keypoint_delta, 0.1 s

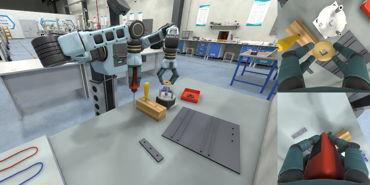R -17 219 563, 1 100 1, -11 -1 99, 16, tips 20 -15 129, 19 17 130, -19 19 131, -19 -17 130. L 172 269 699, 0 100 0, 100 0 9, 43, tips 19 29 131, 19 -30 131, -19 -30 131, -19 29 131. Base. Camera 476, 1 44 90, 100 -2 0

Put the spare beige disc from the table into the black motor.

R500499499498500516501500487t498527484i500459471m500457469r501542470 L500500500485500498515500501t500497500i500505499m500505500r500495499 B493506541
